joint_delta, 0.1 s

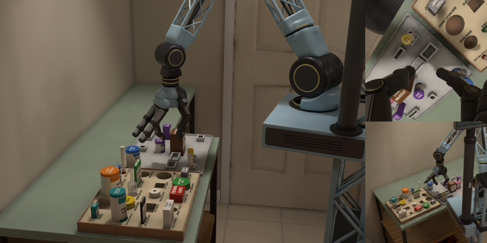R joints 20 29 44 130 -38 33 2, 518 150 135, 0 0 -100, 62 79 0, 41, tips 0 -34 176, 30 123 159, 0 31 178, -30 122 159. Torso joints 516. Camera -118 1474 717, 38 -86 -34, -91 -40 -1

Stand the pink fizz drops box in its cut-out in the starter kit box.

R550490461497536493525500t500500500i500502498m500500500r500504497
